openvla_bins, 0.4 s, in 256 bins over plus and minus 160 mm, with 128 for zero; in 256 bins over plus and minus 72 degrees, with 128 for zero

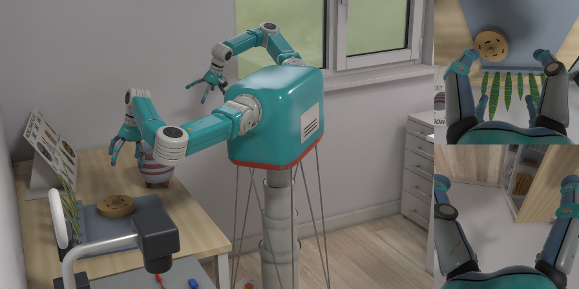R -44 -205 2427, -31 85 42, -93 -37 7, 126, tips 0 -94 107, 94 0 109, 0 95 109, -95 0 109. L -308 48 1876, -24 92 32, 85 36 -39, 111, tips 0 62 123, 63 0 124, 0 -62 123, -63 0 123. Base. Camera 920, -5 -93 -35

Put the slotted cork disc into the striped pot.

128 128 128 128 128 128 255 128 128 128 128 128 128 128 128 128 128 128 128 97 164 171 131 127 106 173 128 123 128 118 128 128 128 140 128 139 128 128 128 128 128
